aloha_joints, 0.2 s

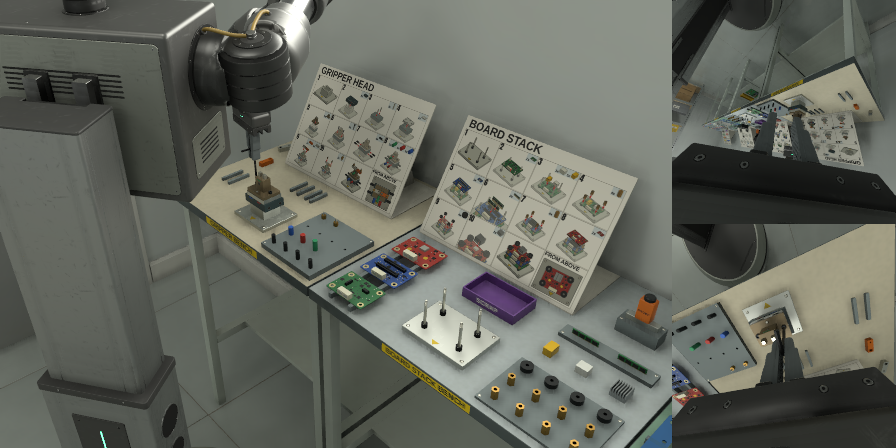R joints 99 0 -130 89 -50 10 -138, 519 -61 1026, 0 0 -100, 68 73 0, 4. L joints 62 75 -76 116 -53 23 43, 399 309 1107, 0 -71 -71, 100 0 0, 22. Torso joints 927. Base. Camera -860 -622 1774, 81 21 -54, 24 -97 -1
[1.086, 1.308, -1.319, 2.027, -0.919, 0.403, 0.746, 0.20, 1.728, 0.008, -2.268, 1.555, -0.873, 0.166, -2.408, 0.04, 0.927, 0.000, 0.000, 0.000]

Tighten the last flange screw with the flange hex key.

[1.086, 1.308, -1.319, 2.027, -0.919, 0.403, 0.746, 0.20, 1.727, 0.010, -2.269, 1.556, -0.873, 0.163, -2.407, 0.00, 0.927, 0.000, 0.000, 0.000]
